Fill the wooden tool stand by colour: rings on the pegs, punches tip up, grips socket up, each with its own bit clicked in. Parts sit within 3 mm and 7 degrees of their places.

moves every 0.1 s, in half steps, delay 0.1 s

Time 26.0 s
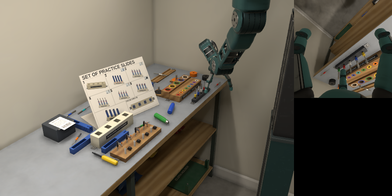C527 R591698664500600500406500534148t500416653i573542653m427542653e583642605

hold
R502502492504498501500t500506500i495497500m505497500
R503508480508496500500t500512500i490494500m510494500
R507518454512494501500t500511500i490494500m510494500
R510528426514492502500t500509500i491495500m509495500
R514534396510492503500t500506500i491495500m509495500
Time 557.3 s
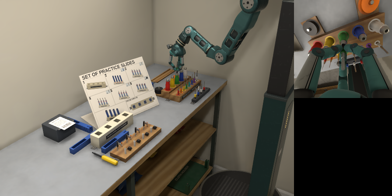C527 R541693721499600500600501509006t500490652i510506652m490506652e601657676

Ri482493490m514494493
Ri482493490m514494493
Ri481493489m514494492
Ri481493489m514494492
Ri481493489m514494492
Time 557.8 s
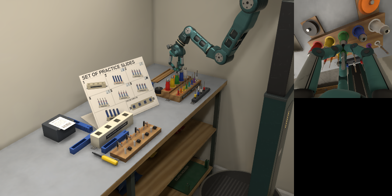C527 R541694721499600500600501508006t500490652i510506652m490506652e601657676

Ri481494489m514494492
Rt500517490i477491485m518492489
R502500501t499526483i467485474m529485478
R502502499500502500500t499530478i462482466m534482471
R502508499t499530477i462482465m534482470
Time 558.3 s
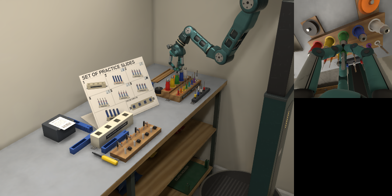C527 R541694721499600500600501508005t500490652i510506652m490506652e601657676

R501512498i462482465m534482470
R501516498t499530478i462482465m534482470
R501520498i462482466m534483471
R501522498i462482467m534483471
R501522498i462482467m534483471
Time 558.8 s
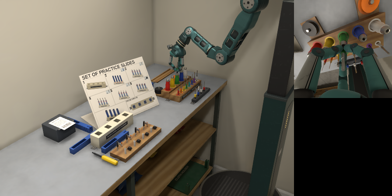C527 R541694721498600500600502507004t500491651i510506652m490505651e602657675

R502522499i462482467m534483471
R501516498i462482466m534483471
R502506499i462483466m534483471
R502498499i462483466m534483471
R500498500i462483466m534483471
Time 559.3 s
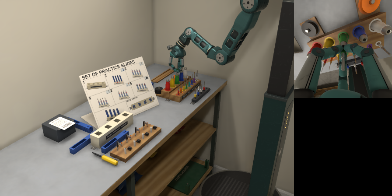C527 R541695721499600500600501508004t500491651i510506652m491505651e602657675

Ri462483466m534483471
Ri462483466m534483471
Ri462483466m534483471
Ri462483466m535483471
Rt499529479i462483466m535483471
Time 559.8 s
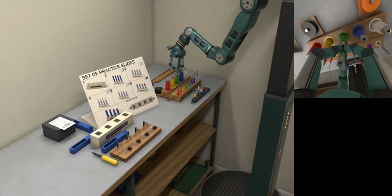C527 R541695720499600500600501508004t500491651i510506652m490505651e602657675

Rt500523485i469485476m528486479
Rt500508496i488495494m510495495
Rt500499500i501500500m499500500
Rt500499500
Rt500499499i501501499m499501499
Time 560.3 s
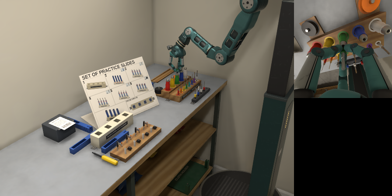C527 R541695721499600500600501508007t500489652i511506652m489506652e602657675

Rt500499499i501501499m499501499
Rt500496500i504502500m496502500
Rt500494500i504502500m495503500
Rt500495501m497502501
hold
